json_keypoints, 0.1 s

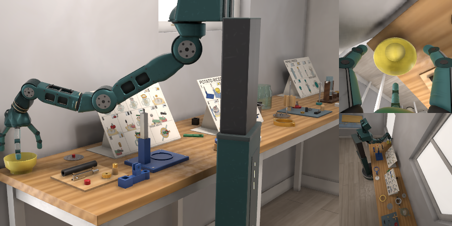R 668 195 84, -1 0 -100, -100 -8 1, 139, tips 0 -78 152, 67 39 153, -67 39 153. Base. Camera -420 1487 567, 35 -91 -21, -93 -35 0
{"arm": {"points": [668.4, 195.0, 204.2, 747.1, 201.3, 83.8, 588.6, 188.2, 84.6], "thumb": [0.0, -78.3, 152.3], "index": [67.2, 38.8, 152.7], "middle": [-67.2, 38.8, 152.7]}, "base": [0.0, 0.0, 0.000]}

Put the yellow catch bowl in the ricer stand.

{"arm": {"points": [668.6, 195.1, 180.1, 748.3, 201.0, 60.3, 589.6, 189.4, 59.8], "index": [67.7, 38.6, 152.6], "middle": [-67.7, 38.6, 152.6]}, "base": [-0.1, 0.0, 0.001]}
